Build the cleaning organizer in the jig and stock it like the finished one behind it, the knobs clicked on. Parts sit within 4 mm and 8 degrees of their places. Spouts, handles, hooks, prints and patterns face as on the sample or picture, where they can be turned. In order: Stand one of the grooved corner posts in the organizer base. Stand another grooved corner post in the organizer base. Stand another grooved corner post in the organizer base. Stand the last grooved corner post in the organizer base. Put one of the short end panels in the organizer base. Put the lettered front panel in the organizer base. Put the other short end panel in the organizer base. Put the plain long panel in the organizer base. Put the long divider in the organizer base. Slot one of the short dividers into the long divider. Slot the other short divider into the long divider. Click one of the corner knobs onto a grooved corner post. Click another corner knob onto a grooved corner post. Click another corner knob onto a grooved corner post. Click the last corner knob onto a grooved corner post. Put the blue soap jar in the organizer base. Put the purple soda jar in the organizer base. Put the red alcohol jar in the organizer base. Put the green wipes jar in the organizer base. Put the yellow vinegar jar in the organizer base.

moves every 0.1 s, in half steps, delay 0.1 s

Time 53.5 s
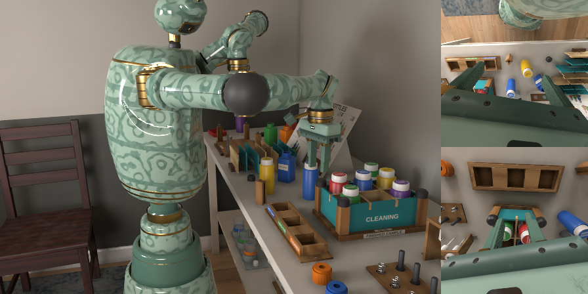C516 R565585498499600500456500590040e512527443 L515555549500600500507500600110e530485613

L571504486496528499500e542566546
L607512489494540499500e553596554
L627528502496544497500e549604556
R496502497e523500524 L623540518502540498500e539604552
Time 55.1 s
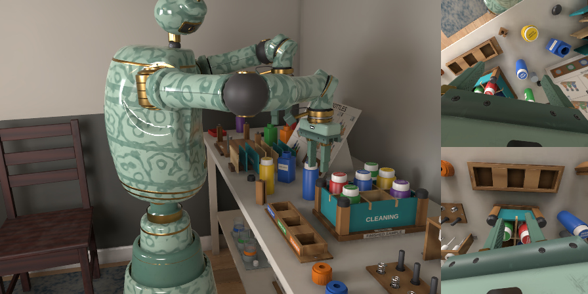C516 R565585498499600500456500590040e512527443 L549563552500600500547500588110e541510620

L491516495500512500460
L483532491500528500460
L475556488500550500460
L470576486500570498476
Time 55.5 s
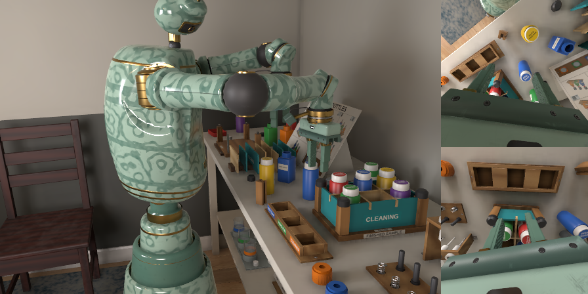C516 R565585498499600500456500590040e512527443 L547567551500600500558500581070e542513620

L462592484500584498500e508614511
L458598484500590500500
L458600482500590500500
L458598482500588498500
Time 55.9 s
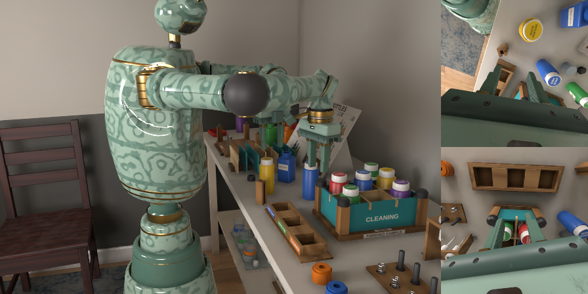C516 R565585498499600500456500590040e512527443 L540587548500600501595500532050e543533617

L464586485500578498500e478604511
L469570487500564500500
L477552491500546500500
L485534492500530500500
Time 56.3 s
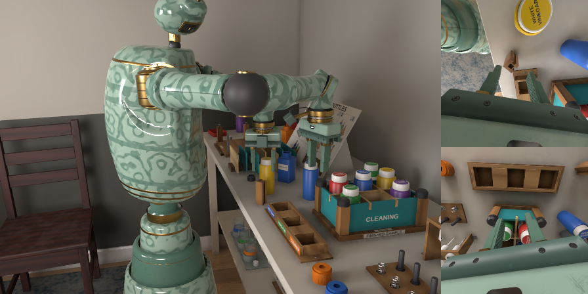C516 R565585498500600500456500590040e512527443 L533604546500600501598500479050e540553613

L493516495500516500500
hold
hold
hold
L496502497500522500500
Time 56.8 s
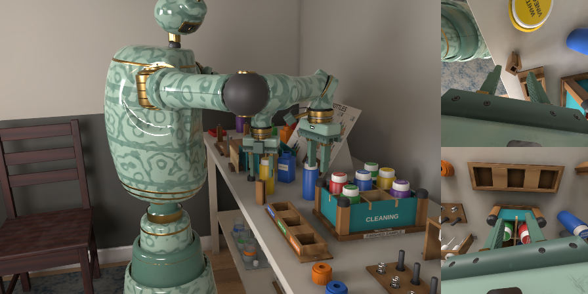C516 R565585498499600500456500590040e512527443 L532607545500600501595500469050e538557613

L494506499500544500500
L494526499500550500500
L496548499500542500500e476558529
L496556497500524498500e474560529
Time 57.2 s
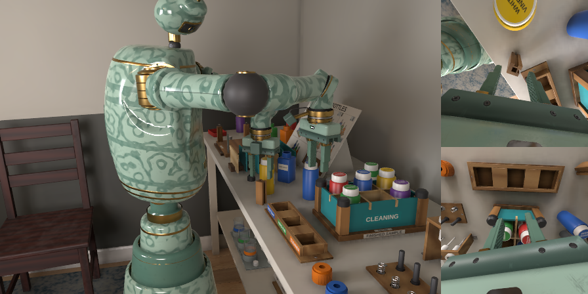C516 R565585498499600500456500590040e512527443 L531609545500600501584500447050e537560613

L496548497e478546527
L496526497500502500500
L498510498500500500460
L498502498500500500460
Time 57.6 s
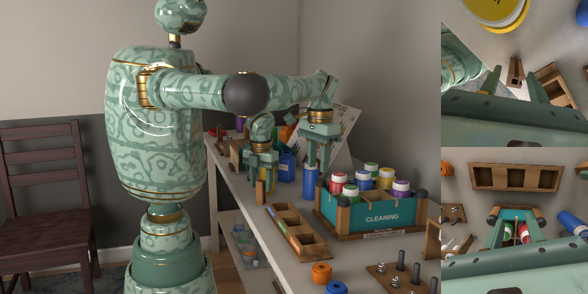C516 R565585498499600500456500590040e512527443 L531618546500600501578500437050e533569614

L496500497500500500465
hold
hold
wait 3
L498478498
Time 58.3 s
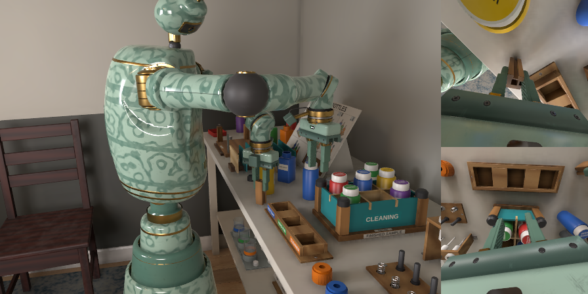C516 R565585498499600500456500590040e512527443 L531618546500600501578500437025e533569614

L498450498
L496414497
L496388497
L496378497e534408515
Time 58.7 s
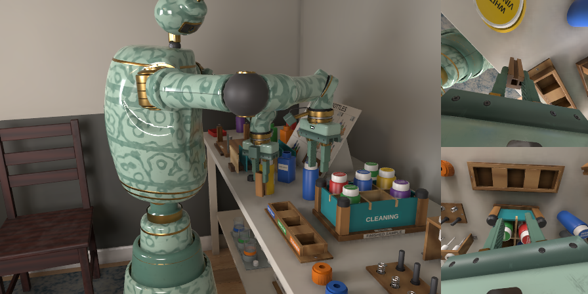C516 R565585498499600500456500590040e512527443 L531608546501600500578500437025e537561613

L496390497e524418518
L496416497e515438520
L497444495
L497474495
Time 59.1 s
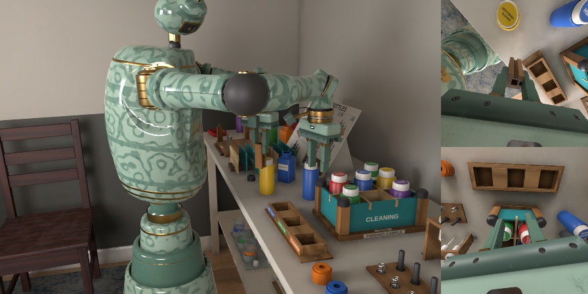C516 R565585498499600500456500590040e512527443 L531585546501600500578500437025e542541612

hold
hold
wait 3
L498502498
hold
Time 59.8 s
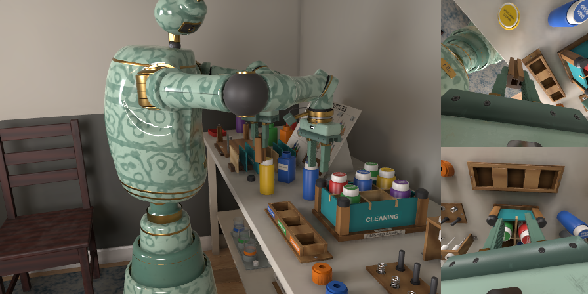C516 R565585498499600500456500590040e512527443 L531582546500600500578500437025e543538611

hold
hold
B498502505
B491506518
B481512536
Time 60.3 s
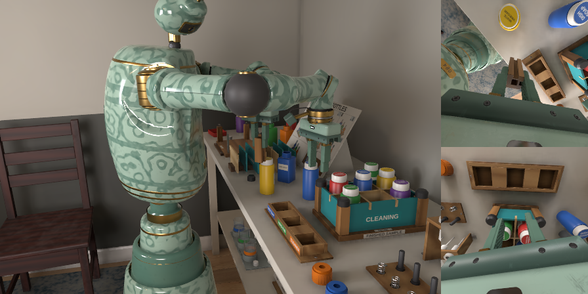C516 R566586500499600500455500589040e513527443 L531582547500600501579500438025e542538612

B472517551
B467520559
B468519560
B473517554
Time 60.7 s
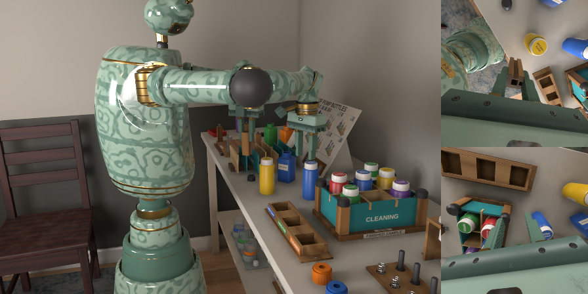C516 R562585524500600499444500583040e517527460 L521582566500600500586500449025e524538631

B480512542
B488506524
hold
hold
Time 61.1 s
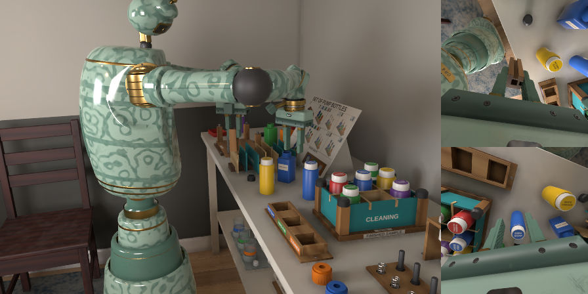C516 R556585543500600500434500575040e522527478 L511582580501600500592499460025e505540649

hold
hold
hold
hold
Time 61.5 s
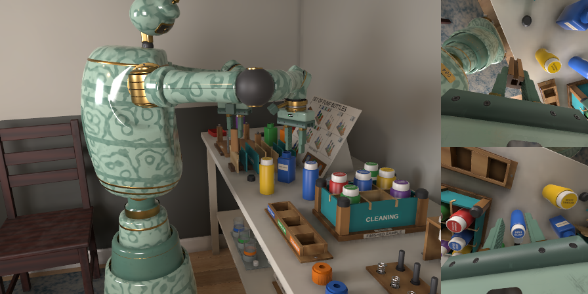C516 R557585542500600500434500575040e522527479 L512582579500600501591500459025e506541650

hold
hold
hold
hold
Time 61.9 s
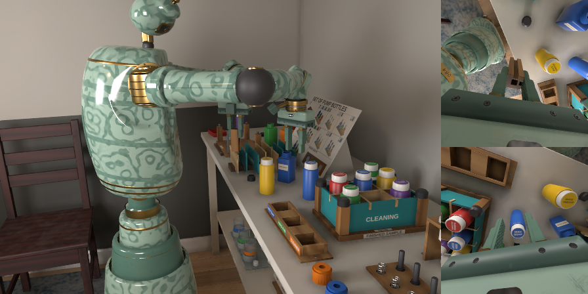C516 R557585542500600500434500575040e522527479 L512582579500600501591500459025e506541650

L497502522500496500500
L495504546500492500500
L494506580500486500500
L493506606500482500500e465498600
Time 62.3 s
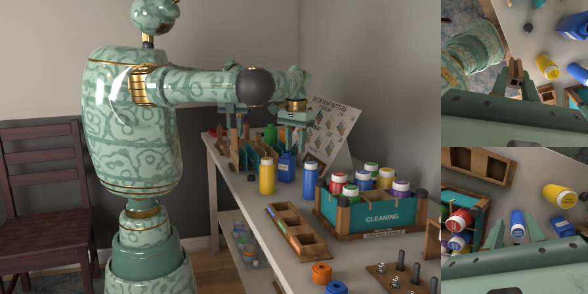C516 R557585542500600500434500575040e522527479 L512582586501600500593500463025e505540655

L492506622500480500500e449500612
L491506628502478502500e437498614
L491508630502478502500
L491508630502478500500
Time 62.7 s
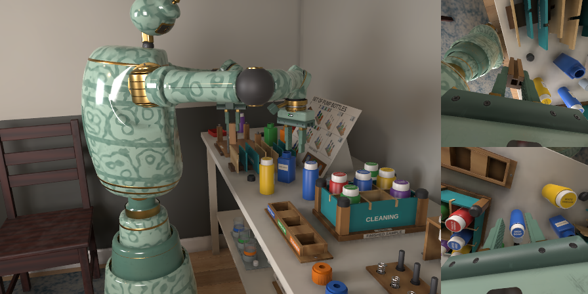C516 R557585543500600500434500575040e522527479 L510583612500600500598500478025e494541677

L491508630502478500500
L491506630502478500500
L491506630502478500500e392498575
L491508630500476500500
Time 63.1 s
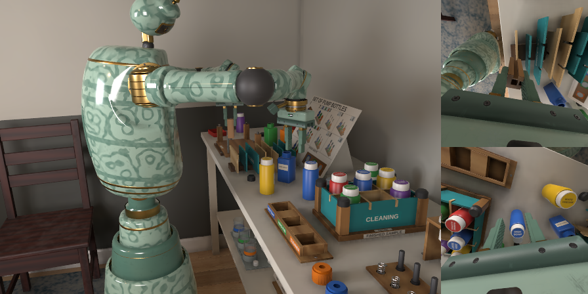C516 R557585543500600500434500575040e522527479 L507584639500600500600500494025e473541698

L491508632500476500500
L491508630502478500500
L493506618502480500500
L493506602502482500500
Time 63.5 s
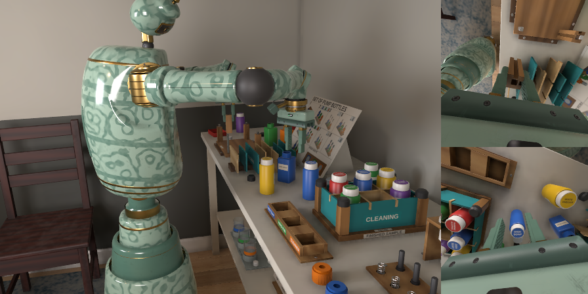C516 R557585543500600500434500575040e522527479 L505585666500600500599500510025e450540709

L495504576502488500500
L495504548500492500500
L499504524
hold
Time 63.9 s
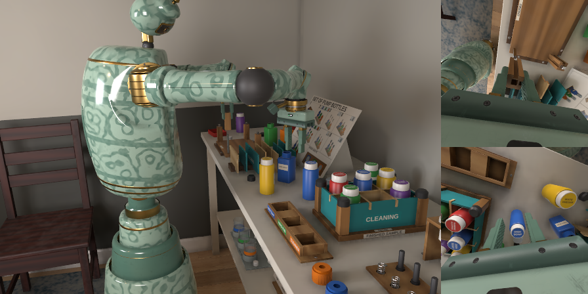C516 R557585543500600500434500575040e522527479 L504586680499600500598500519025e440537711

L500502500502500500500
hold
hold
hold
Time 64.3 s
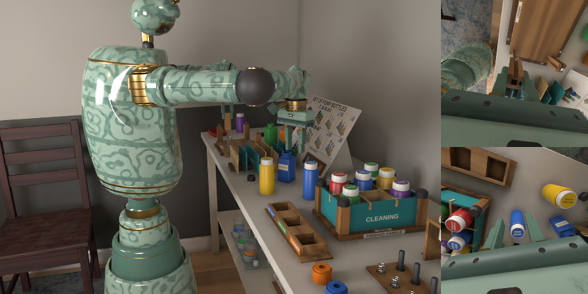C516 R557585543500600500434500575040e522527479 L504586681499600501598500519025e439537711

hold
hold
L500502502
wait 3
L496506501
L493510503
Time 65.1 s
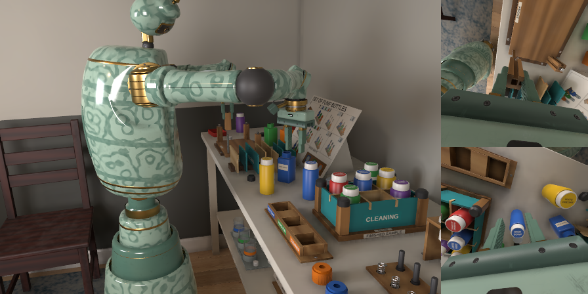C516 R557585543500600500434500575040e522527479 L504586681499600501598500519025e439537711

L496516501
L498520500
L498522500
L500522500
